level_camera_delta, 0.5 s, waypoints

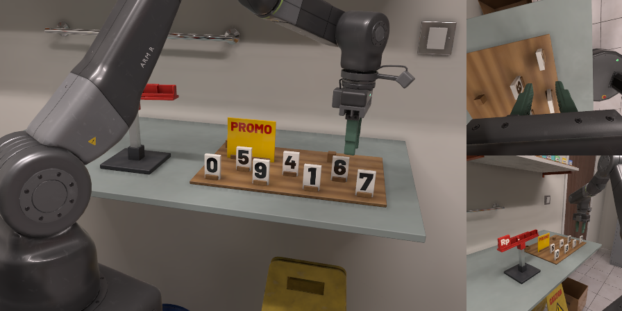R 245 303 917, 0 100 0, -37 0 -93, 36. Camera 419, 1 34 94, 100 -2 0

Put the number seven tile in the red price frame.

R534527492500486500500
